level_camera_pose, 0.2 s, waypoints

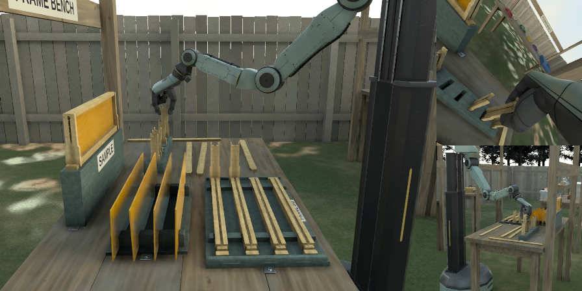R -235 276 1626, -2 97 24, -100 -1 -4, 12, tips 20 33 148, 22 74 150, 9 53 77, -13 50 69. Base. Camera 440, 0 26 97, 100 0 0
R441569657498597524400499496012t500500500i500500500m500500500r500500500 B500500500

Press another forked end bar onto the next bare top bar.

R448566651499597524400500496000t502516495i503482494m500501499r500501499
